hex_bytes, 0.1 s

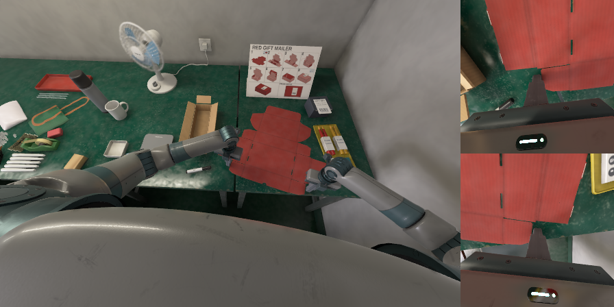R 393 819 236, 0 100 0, 94 0 -34, 0. L -10 819 378, -1 100 0, 94 1 -33, 0. Base. Camera 831, 0 88 47, 100 0 0

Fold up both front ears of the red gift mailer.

7FE7F17CD800800800FF080680E7CD800800800FFA800800800
